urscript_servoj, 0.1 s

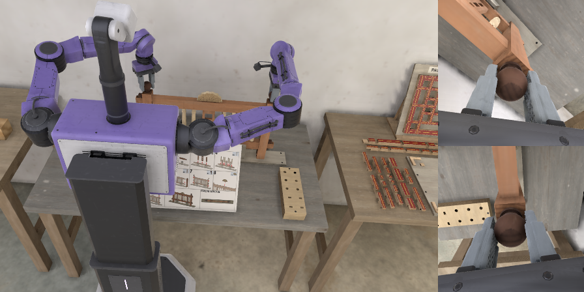R joints 119 72 64 76 -44 -115 127, 510 -530 385, 0 0 -100, 100 7 0, 35. L joints 106 17 81 82 72 107 -117, 517 12 386, 0 0 -100, -54 84 0, 35. Torso joints 827. Base. Camera -744 -264 1276, 72 -3 -69, 2 -100 7
servoj([2.0770, 1.2606, 1.1218, 1.3312, -0.7666, -2.0106, 2.2121]) # right
rq_move(159) # right
servoj([1.8532, 0.2884, 1.4143, 1.4355, 1.2553, 1.8628, -2.0378]) # left
rq_move(160) # left
set_torso([0.827])
set_base([0.000, 0.000, 0.0000])

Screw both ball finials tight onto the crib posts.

servoj([2.1193, 1.2550, 1.0661, 1.3340, -0.7594, -1.9923, 2.5752]) # right
rq_move(124) # right
servoj([1.8713, 0.2861, 1.3892, 1.4380, 1.2868, 1.8383, -2.4020]) # left
rq_move(120) # left
set_base([0.000, 0.000, 0.0002])
